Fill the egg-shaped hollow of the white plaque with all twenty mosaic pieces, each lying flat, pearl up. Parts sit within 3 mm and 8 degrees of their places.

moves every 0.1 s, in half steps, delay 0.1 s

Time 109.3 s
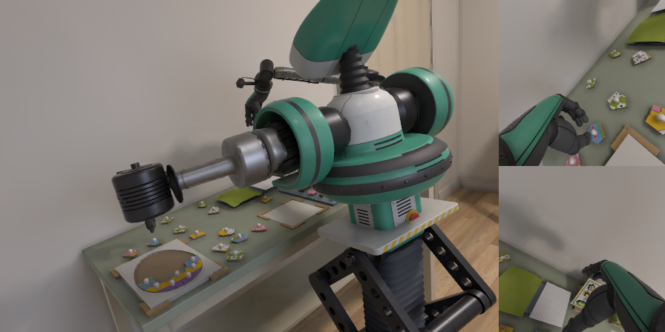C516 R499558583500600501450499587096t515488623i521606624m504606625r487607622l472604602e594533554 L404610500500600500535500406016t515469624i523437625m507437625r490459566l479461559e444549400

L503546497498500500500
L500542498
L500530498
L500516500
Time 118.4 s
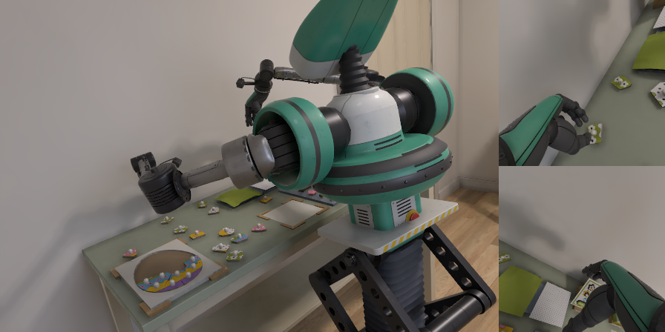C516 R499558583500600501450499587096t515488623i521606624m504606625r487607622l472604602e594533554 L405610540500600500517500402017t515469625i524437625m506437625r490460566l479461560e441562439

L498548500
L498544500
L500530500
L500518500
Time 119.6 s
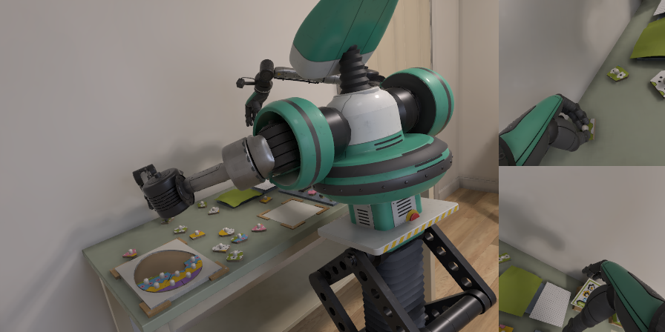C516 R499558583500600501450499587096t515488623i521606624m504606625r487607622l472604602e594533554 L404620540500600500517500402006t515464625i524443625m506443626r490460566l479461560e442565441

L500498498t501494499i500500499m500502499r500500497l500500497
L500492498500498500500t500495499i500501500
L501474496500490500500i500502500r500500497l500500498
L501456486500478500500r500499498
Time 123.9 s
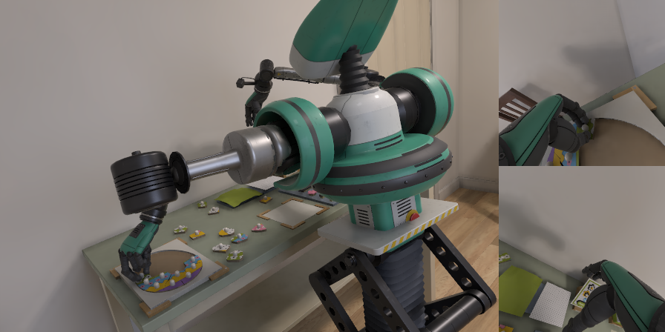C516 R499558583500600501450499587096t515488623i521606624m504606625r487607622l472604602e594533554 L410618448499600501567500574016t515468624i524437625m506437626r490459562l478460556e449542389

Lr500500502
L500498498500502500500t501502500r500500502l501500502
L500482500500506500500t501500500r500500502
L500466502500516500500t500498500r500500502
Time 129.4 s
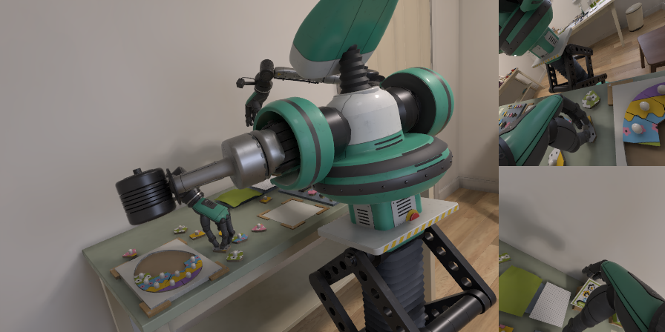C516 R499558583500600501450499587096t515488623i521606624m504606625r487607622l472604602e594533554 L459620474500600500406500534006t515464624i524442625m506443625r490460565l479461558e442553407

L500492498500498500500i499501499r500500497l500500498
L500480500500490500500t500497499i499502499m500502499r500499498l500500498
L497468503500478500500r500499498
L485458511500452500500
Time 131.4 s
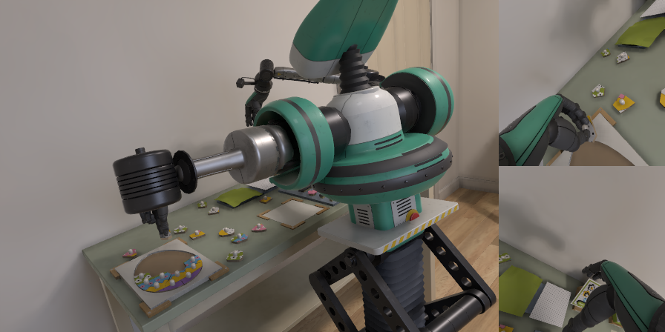C516 R499558583500600501450499586096t515488623i521606624m504606625r487607622l472604602e594533554 L417608482500600501556500417006t515464624i523442625m506443625r490459561l479460555e454539383

L471500438500410502500
L475498435500410502500
L480500434500410500500e506504491
L482500433500410500500
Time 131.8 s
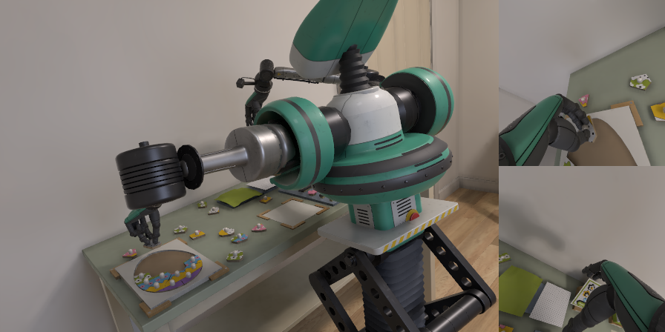C516 R499558583500600501450499587096t515488623i521606624m504606625r487607622l472604602e594533554 L411608469500600502594501466006t515464624i523442625m506443625r490459561l479460555e456537380

L484504433498412500500
L484510441498418500500
L488522452498426500500
L494530472496452499500
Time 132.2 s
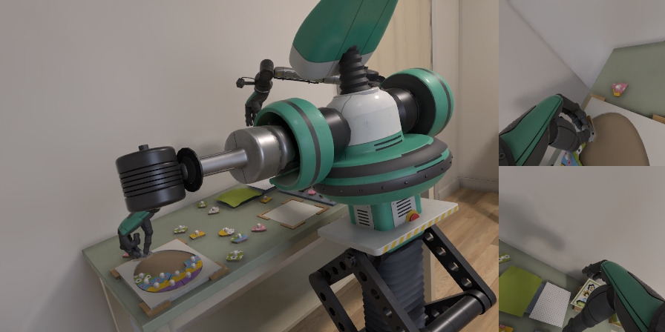C516 R499558583500600501450499587096t515488623i521606624m504606625r487607622l472604602e594533554 L408610458499600502597500523006t515464624i523442625m506443625r490459561l479460555e454539382

L499532487496478499500
L502520498
L502508498
Lt499497499i500501500m500502500
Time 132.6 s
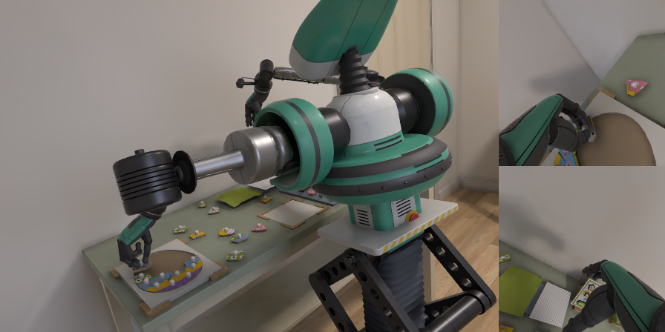C516 R499558583500600501450499587096t515488623i521606624m504606625r487607622l472604602e594533554 L408614456499600501594500533006t515464624i523442625m506443625r490459561l479460555e452540384

hold
hold
hold
hold
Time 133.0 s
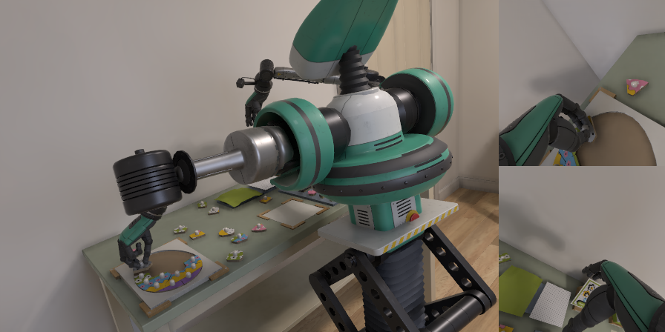C516 R499558583500600501450499587096t515488623i521606624m504606625r487607622l472604602e594533554 L408614456499600501595500533006t515464624i523442625m506443626r490459561l479460555e452540384

L500502502500502498500
L499506504501502496500
L500514502
L500518500
L499514496
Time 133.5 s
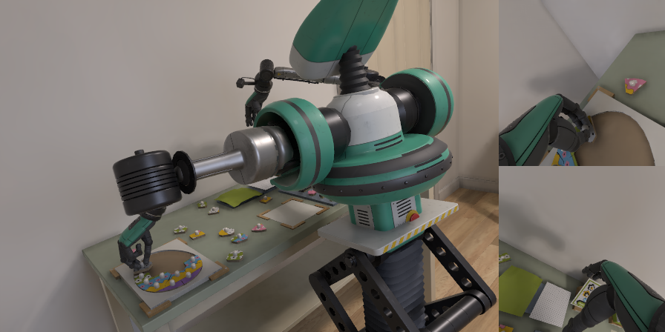C516 R499558583500600501450499587096t515488623i521606624m504606625r487607622l472604602e594533554 L408616456501600501595498532006t515464624i523442625m506443626r490459561l479460555e452541385

L497506493
L497502495
L498502498t500498500
Lt500499500m500501500
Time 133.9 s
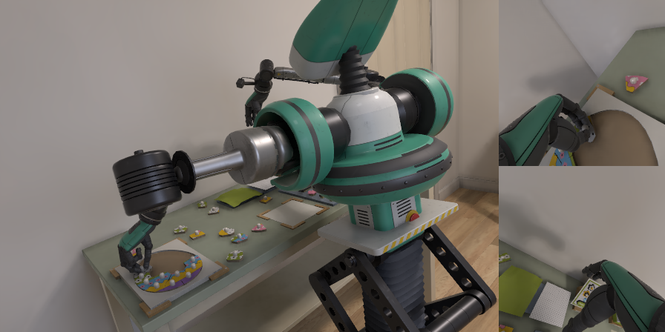C516 R499558583500600501450499587096t515488623i521606624m504606625r487607622l472604602e594533554 L407618456501600501595498532006t515464624i523442625m506443626r490459561l479460555e452541385

Lt500501500i500499500m500499500
Li500498500m500498500
Lt500502500i500497500m500497500
Lt500503500i500497500m500497500
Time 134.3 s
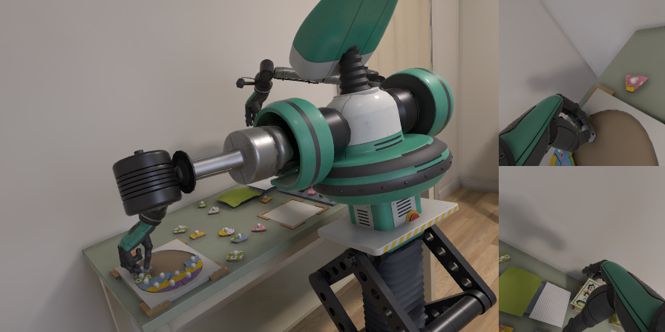C516 R499558583500600501450499587096t515488623i521606624m504606625r487607622l472604602e594533554 L407618456501600501595499532008t515465624i523441625m506442625r490459561l479460555e452541385

Lt500503500i500497500m500496500
Lm500497500
hold
hold
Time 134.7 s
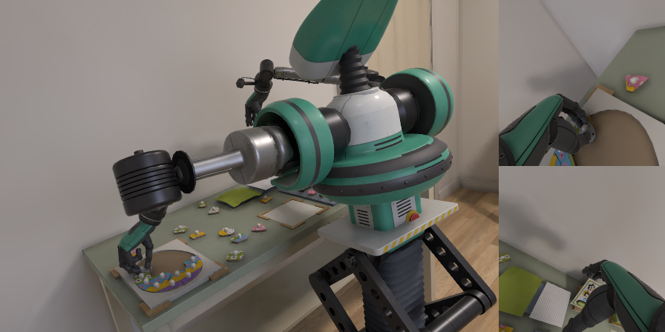C516 R499558583500600501450499587096t515488623i521606624m504606625r487607622l472604602e594533554 L407618456501600501595499532015t515468624i523438625m506438625r490459561l479460555e452541385

L500496500500502500500
L500480500500508500500
L503460505500518500500m500499500r500500501l500500501
L519452525500546500500t500501500r500500502l500500502
L537454547502572500500l500501502
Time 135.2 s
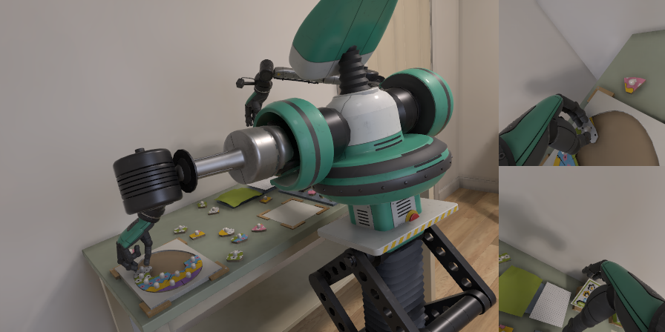C516 R499558583500600501450499587096t515488623i521606624m504606625r487607622l472604602e594533554 L408613456501600501597499523015t515468624i523438625m506437625r490459562l479460556e454538382

L551470565502588500500r500500502l500501502e522490474
L556486572502594500500r500500502l500500502
L562496573502596500500
L569502567500594500500r500500502
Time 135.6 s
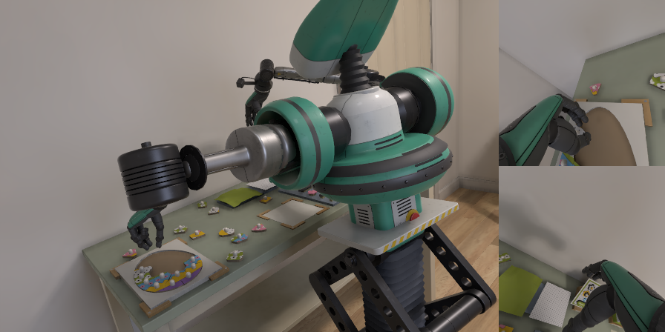C516 R499558583500600501450499587096t515488623i521606624m504606625r487607622l472604602e594533554 L418607469501600501592499462016t515469624i523438625m506437625r490459564l478461559e457536378

L575500558502594500500i500499500r500501501
L583498551502594500500l501500501
L587498540502594498500
L591500534500594498500e492506507
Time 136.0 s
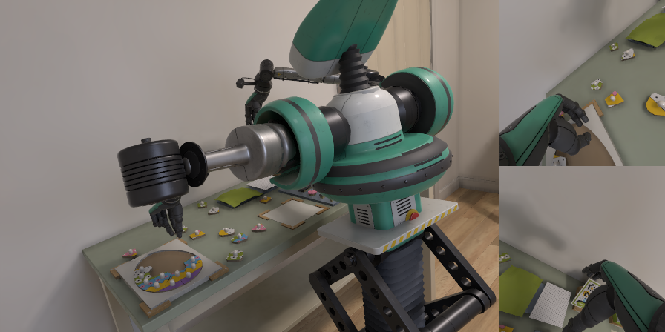C516 R499558583500600501450499587096t515488623i521606624m504606625r487607622l472604602e594533554 L434607481500600500549500413017t515469624i523437625m506437625r490460566l479461559e457535379

L591500524500594498500e490516510
L594500519502594498500
L596498511502594498500
L598502503500594498500
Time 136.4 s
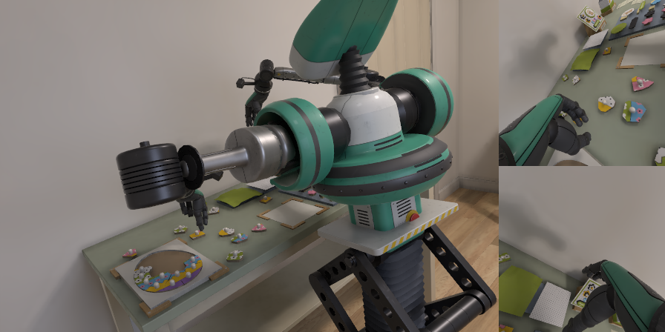C516 R499558583500600501450499587096t515488623i521606624m504606625r487607622l472604602e594533554 L452607485499600500486500401017t515469624i523437625m506437625r490460566l479461560e455538381

L593502498498590498500
L583502496498580498500
L558508496500560498500
L535512498500540498500
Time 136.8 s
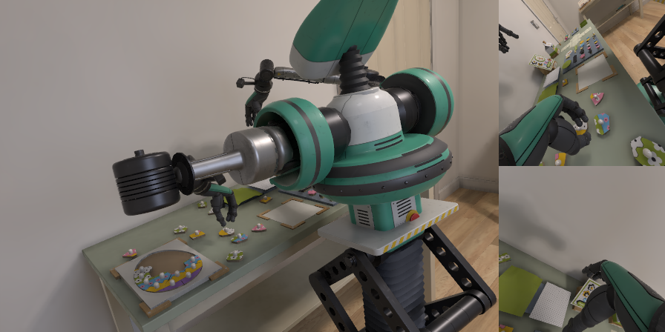C516 R499558583500600501450499587096t515488623i521606624m504606625r487607622l472604602e594533554 L470608485499600500433500426017t515469624i523437625m506437625r490460566l479461560e450542388

L515510497498520498500
hold
hold
hold
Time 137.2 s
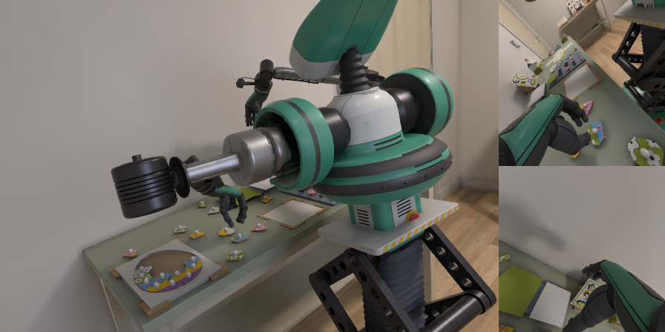C516 R499558583500600501450499587096t515488623i521606624m504606625r487607622l472604602e594533554 L472609485500600500424500435017t515469624i523437625m506437625r490460566l479461560e448544390

hold
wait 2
L502520498
L504540499
L504548499
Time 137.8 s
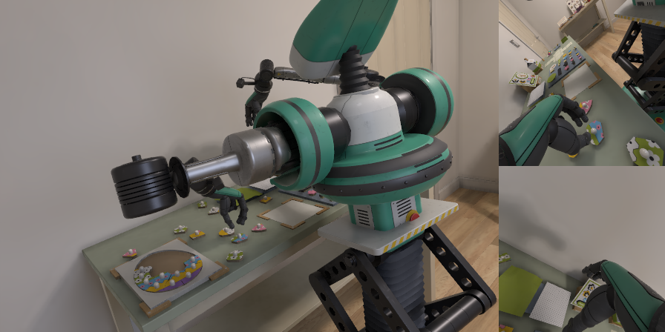C516 R499558583500600501450499587096t515488623i521606624m504606625r487607622l472604602e594533554 L473613485500600500424500435017t515469624i523437625m506437625r490460566l479461560e448544391

L502542498
L500530500
L500518498
L500506500
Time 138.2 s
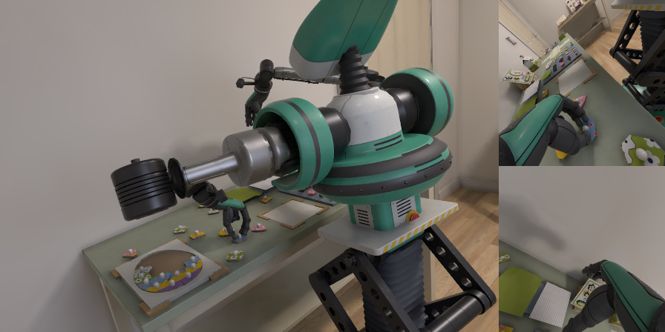C516 R499558583500600501450499587096t515488623i521606624m504606625r487607622l472604602e594533554 L473620485500600500424500435017t515469624i523437625m506437625r490460566l479461560e447546392

Lt500498500i500502500m500503500
Lt500496500i500504500m500505500
hold
Lt500496500i500504500m500505500
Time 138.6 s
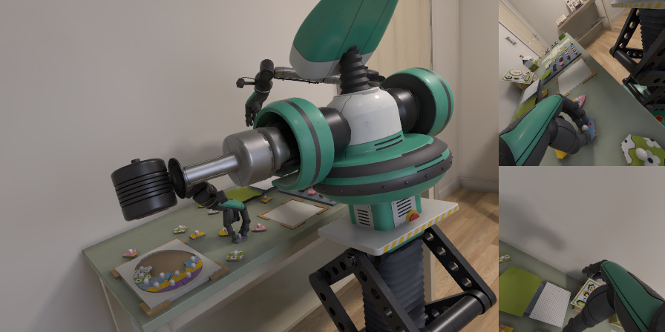C516 R499558583500600501450499587096t515488623i521606624m504606625r487607622l472604602e594533554 L473620485500600500424500435011t515467624i523440625m506441625r490460566l479461560e447546392

Lt500496500i500504500
Lt500499500i500499500m500501500
Lt500497499i500500499m500501499r500500499l500500498
Lr500500497
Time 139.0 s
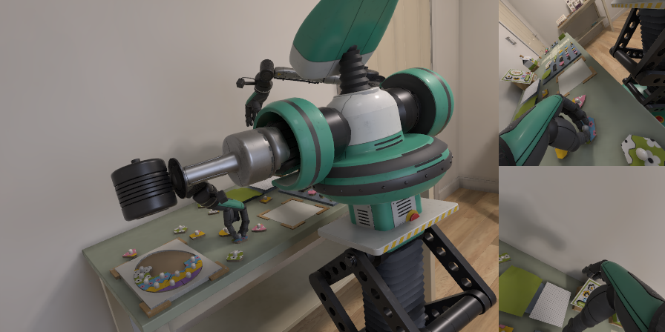C516 R499558583500600501450499587096t515488623i521606624m504606625r487607622l472604602e594533554 L473620485500600500424500435008t515465624i523441625m506443625r490460566l479461559e447546392

Lt500496499i500502500m500503499l500500497
L500498498r500500497
L500490498r500499498l500500498
L498474498l500499498
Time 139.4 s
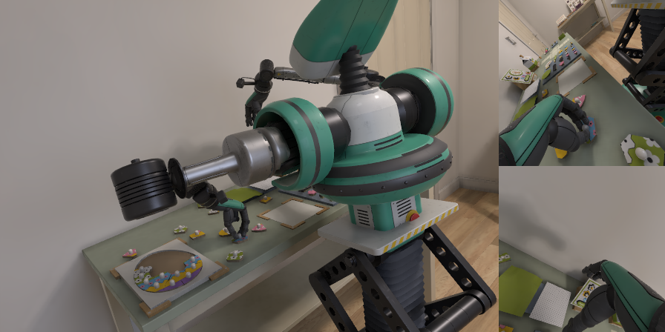C516 R499558583500600501450499587096t515488623i521606624m504606625r487607622l472604602e594533554 L473620484500600500424500435006t515464624i524442625m506443625r490460562l479461556e447545392

L488456491500502500500r499499499
L456448468500504500500
L424448444500506500500
L402464425498508500500
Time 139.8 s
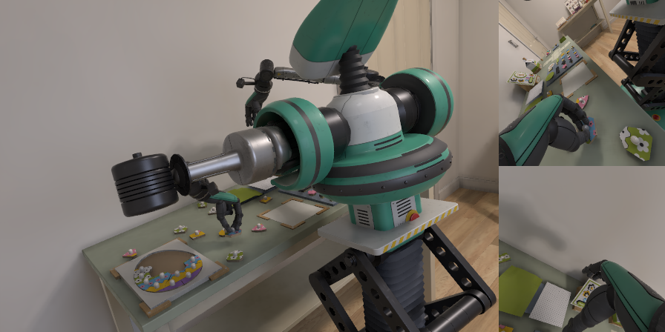C516 R499558583500600501450499586096t515488623i521606624m504606625r487607622l472604602e594533554 L465610479500600500422500437006t515464624i524442625m506444625r490459561l478460555e451540386

L393482419498508500500e531484460
L390496416498508500500
L391502419498508500500
L400510423498508500500
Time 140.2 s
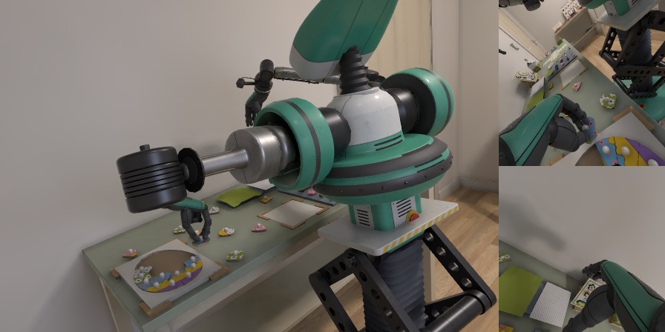C516 R499558583500600501450499587096t515488623i521606624m504606625r487607622l472604602e594533554 L443608462500600500419500441006t515464624i524442625m506444625r490459561l478460555e457538379

L416520434498508500500
L448532458
L479536483
L497524497
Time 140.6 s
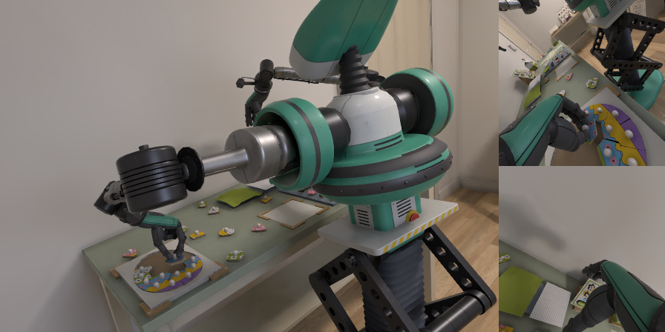C516 R499558583500600501450499587096t515488623i521606624m504606625r487607622l472604602e594533554 L431613453501600500417500444006t515464624i524442625m506444625r490459561l478460555e456538380

hold
hold
hold
L500500500i499502499
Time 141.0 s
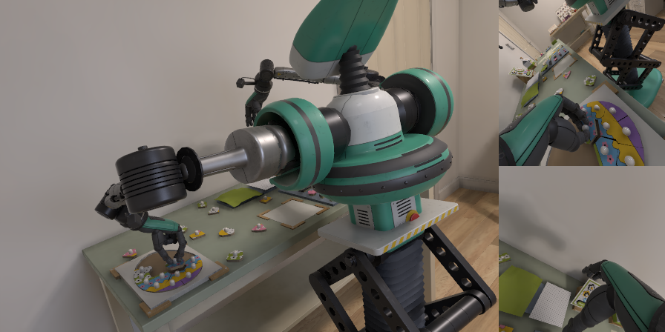C516 R499558583500600501450499587096t515488623i521606624m504606625r487607622l472604602e594533554 L431614453500600499417500444006t515464624i524442625m506444625r490459561l478460555e455538381

hold
hold
hold
L500502500502502498500
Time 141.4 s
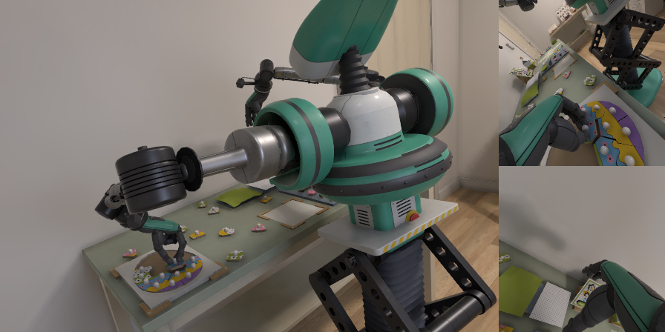C516 R499558583500600501450499587096t515488623i521606624m504606625r487607622l472604602e594533554 L431614453500600499417500444006t515464624i523443625m506444625r490459561l478460555e455538381

L498504502502504498500
L498508502
L500510502
L500512500
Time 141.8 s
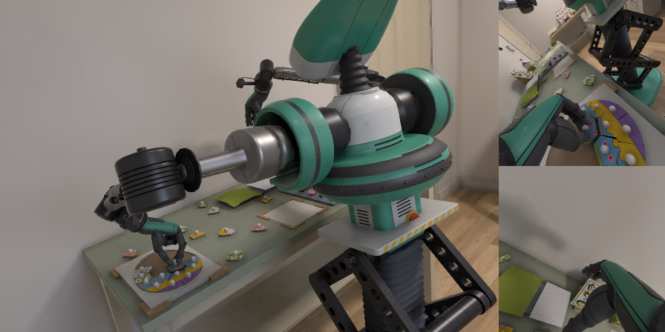C516 R499558583500600501450499587096t515488623i521606624m504606625r487607622l472604602e594533554 L430616453501600500416501446006t515464624i523443625m506444625r490459561l478460555e454539382

L500512498
hold
L500502500
hold
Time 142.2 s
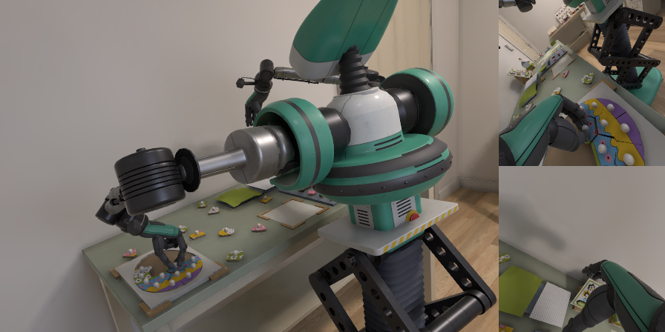C516 R499558583500600501450499587096t515488623i521606624m504606625r487607622l472604602e594533554 L430618453501600500416501446006t515464624i523443625m506444625r490459561l478460555e454539382

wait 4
L505500497500500502500
L508500493501498504500
L506500493
L503500497t500498500i500501500m500501500
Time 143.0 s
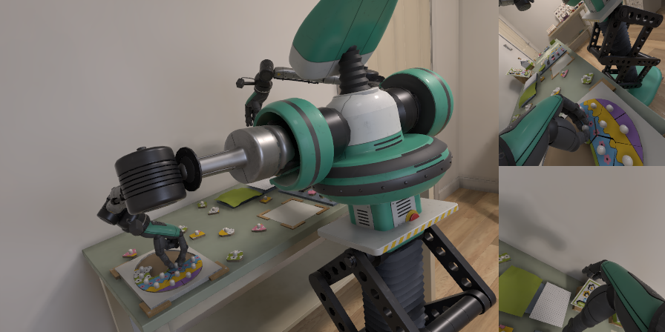C516 R499558583500600501450499587096t515488623i521606624m504606625r487607622l472604602e594533554 L431618452499600501417499445006t515464624i523443625m506444625r490459561l478460555e455538380

Lt500499500
Lt500501500i500499500m500499500
L500500500i500498500
Lt500502500i500497500m500498500
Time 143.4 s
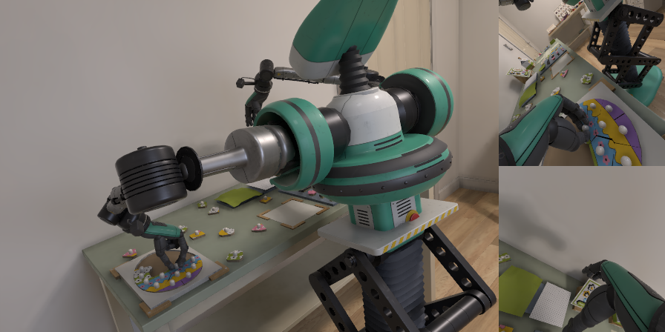C516 R499558583500600501450499587096t515488623i521606624m504606625r487607622l472604602e594533554 L431618452499600501417500445008t515465625i523442625m506443625r490459561l478460555e455538380

Lt500503500i500497500m500497500
Lt500503500m500496500
Lm500496500r500500502l500500501
Li500499500m500497500l500501503
